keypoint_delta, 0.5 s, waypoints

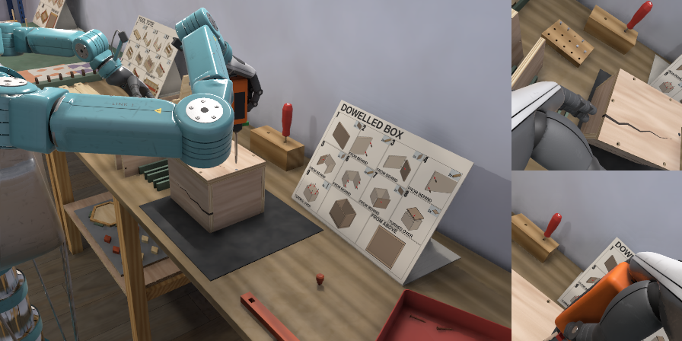R -36 422 1081, -1 100 7, 81 -3 59, 34, tips 27 22 124, 20 72 125, 4 69 124. L -263 485 1213, 54 44 -72, -35 -66 -66, 96, tips 15 12 123, 21 -106 124, 4 -106 125. Base. Camera 739, 1 48 88, 100 -1 0

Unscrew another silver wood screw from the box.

R499515499514500505491501489t499536487i500475492m501491497 L499500500503503503500497496t500500501i500500500m500499500 B500501500
